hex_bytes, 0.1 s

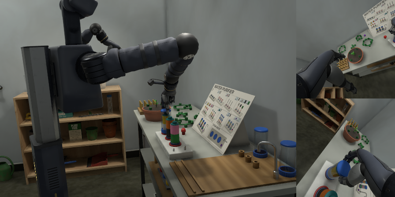R 79 340 1342, 0 100 0, -12 0 99, 49, tips 13 14 124, 24 78 125, 7 78 125, -10 41 57, -22 41 52. L -211 75 1644, 0 100 0, -94 0 -35, 96, tips 15 12 123, 21 -106 124, 4 -106 125, -13 -107 122, -28 -104 102. Base. Camera 502, -1 20 98, 100 5 0

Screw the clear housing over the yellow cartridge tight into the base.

8008008007FF802942A41800800800800800800800800800800800800800800800800800800800800800000800800800800800800800800800800800800800800800800800800
